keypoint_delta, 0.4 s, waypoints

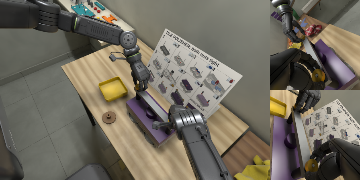R 140 555 286, 0 100 0, 17 0 99, 26, tips 13 19 104, 20 57 106, 5 58 105, -8 34 55, -18 33 50. L 18 555 459, 0 100 0, -58 0 81, 26, tips 13 -19 104, 20 -58 105, 5 -58 105, -8 -34 55, -18 -33 50. Base. Camera 724, 0 79 62, 100 0 0

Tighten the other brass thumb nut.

R500500500496501521501501477t505540480i497479492m499480490r500500497l500500498 L501500501509500482486501515t505457477i497523491m499523488r500500497l501500498 B500500500
